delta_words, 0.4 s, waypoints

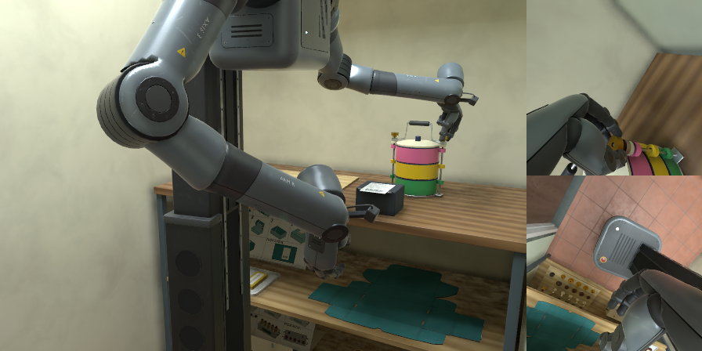R 157 358 880, 46 36 81, -38 91 -18, 35, tips 17 21 124, 26 72 125, 6 73 124, -15 73 121. L 595 198 1487, -23 95 20, -67 0 -75, 17, tips 17 -31 123, 25 -65 125, 6 -65 124, -13 -40 61. Base. Camera 1244, 0 21 98, 100 1 0

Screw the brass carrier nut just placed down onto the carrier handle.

R near 1 close 1t500500500i500500500m500500500r500500500 L left 3 down 1 away 2 tipnear 1 cw 39 close 15t501482494i499512497m500510497r500499496 B500500500
